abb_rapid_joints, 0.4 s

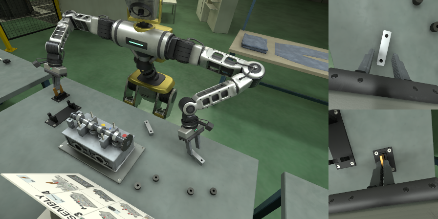R joints 107 102 -122 132 -113 67 35, 323 -385 74, 29 0 -96, -1 -100 0, 4. L joints 109 89 -135 131 -129 82 118, 309 419 49, 15 38 -91, 92 -38 -1, 41. Torso joints 412. Base. Camera 788 447 681, -68 -27 -68, -44 89 9
T_ROB_R: MoveAbsJ [107.3,101.8,-122.2,131.5,-112.5,67.0,35.0], vmax, fine, tool0;
T_ROB_R: g_MoveTo 3.8;
T_ROB_L: MoveAbsJ [109.1,88.8,-134.6,131.5,-129.3,81.7,118.1], vmax, fine, tool0;
T_ROB_L: g_MoveTo 41.3;
Set_torso [412.3];
Set_base [0.0,0.0,0.0];

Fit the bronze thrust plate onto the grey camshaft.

T_ROB_R: MoveAbsJ [112.2,91.1,-111.1,134.6,-101.3,79.1,45.0], vmax, fine, tool0;
T_ROB_R: g_MoveTo 0.0;
T_ROB_L: MoveAbsJ [109.1,88.8,-134.6,131.4,-129.3,81.7,118.1], vmax, fine, tool0;
Set_base [0.0,-0.1,0.0];
